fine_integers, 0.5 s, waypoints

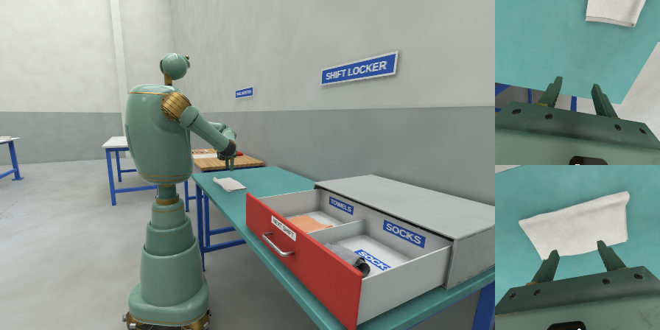R 391 63 932, 0 -1 -100, -3 100 -1, 72. L 431 324 960, 0 0 -100, -100 0 0, 56. Base. Camera -105 -1336 1265, 40 89 -21, 91 -40 1
39104,6282,93205,-443,31408,-99,7224,43145,32354,95977,22141,-22249,-16,5582,0,0,0

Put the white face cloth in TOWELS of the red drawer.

38426,6665,84090,-1213,31338,-87,7224,43180,32369,96016,22148,-22248,-12,5582,1,7,-1
